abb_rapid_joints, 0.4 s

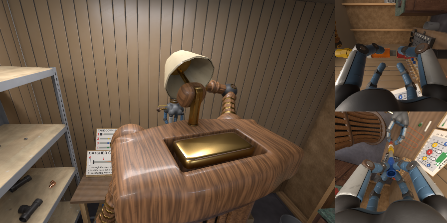R joints 42 113 -64 130 124 -95 134, 414 -78 617, 0 -2 -100, 77 -63 1, 21, tips 0 -19 177, 20 0 179, 0 22 179, -21 0 179. L joints 89 23 -111 108 110 -79 -36, 424 -44 265, -27 -96 0, -68 19 -71, 58, tips 0 39 179, 39 0 179, 0 -39 179, -39 0 179. Torso joints 531. Base. Camera -453 298 1127, 86 -33 -39, -33 -94 5
T_ROB_R: MoveAbsJ [42.2,113.4,-63.6,129.8,124.4,-94.7,133.6], vmax, fine, tool0;
T_ROB_R: g_MoveTo 21.5;
T_ROB_R: Set_thumb [0.0,-19.0,177.1];
T_ROB_R: Set_index [19.7,0.4,178.5];
T_ROB_R: Set_middle [-0.4,22.0,178.6];
T_ROB_R: Set_ring [-21.0,-0.1,178.9];
T_ROB_L: MoveAbsJ [89.3,22.8,-110.9,108.1,109.9,-79.2,-36.1], vmax, fine, tool0;
T_ROB_L: g_MoveTo 57.9;
T_ROB_L: Set_thumb [0.0,38.8,178.6];
T_ROB_L: Set_index [39.0,-0.2,178.6];
T_ROB_L: Set_middle [-0.4,-38.7,178.9];
T_ROB_L: Set_ring [-39.1,0.0,178.7];
Set_torso [530.8];
Set_base [0.0,0.0,0.0];

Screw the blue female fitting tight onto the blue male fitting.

T_ROB_R: MoveAbsJ [41.6,113.8,-64.0,129.8,124.1,-94.5,134.1], vmax, fine, tool0;
T_ROB_R: g_MoveTo 6.8;
T_ROB_R: Set_thumb [-1.0,0.0,165.2];
T_ROB_R: Set_index [-13.5,1.4,156.4];
T_ROB_R: Set_middle [-2.4,-16.0,151.6];
T_ROB_R: Set_ring [17.0,9.0,151.9];
T_ROB_L: g_MoveTo 58.2;
T_ROB_L: Set_thumb [0.0,39.2,178.6];
T_ROB_L: Set_index [39.5,-0.2,178.5];
T_ROB_L: Set_middle [-0.4,-38.2,178.3];
T_ROB_L: Set_ring [-39.0,0.1,178.8];
Set_base [0.1,0.2,0.0];
